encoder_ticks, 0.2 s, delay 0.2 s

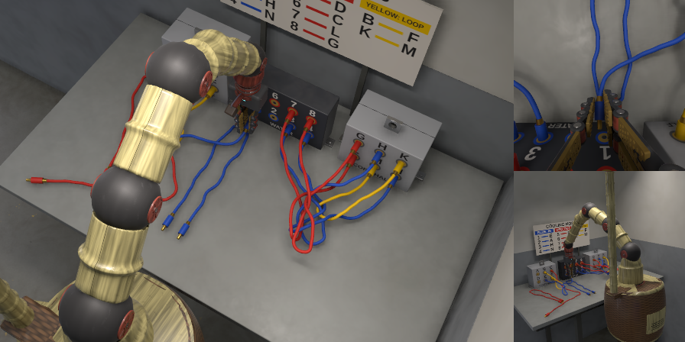R joints -7 45 10 84 0 41 4, 701 81 56, 0 0 -100, -4 100 0, 15. Torso joints 261. Base. Camera -112 -385 1450, 44 23 -87, 50 -86 2
1972,2561,2167,2998,2052,2509,2095,15,261,0,0,2048

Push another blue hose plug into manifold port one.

2005,2543,2186,3032,2046,2482,2067,0,261,0,0,2048
